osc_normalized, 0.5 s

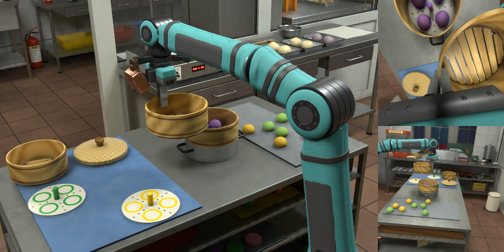R 684 87 222, 0 0 -100, -100 9 0, 5. Base. Camera -434 774 736, 75 -52 -42, -59 -81 -4

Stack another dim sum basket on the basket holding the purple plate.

[0.298, -0.676, 0.024, 0.002, -0.002, 0.430, 1.00, 0.000, 0.000, 0.000]
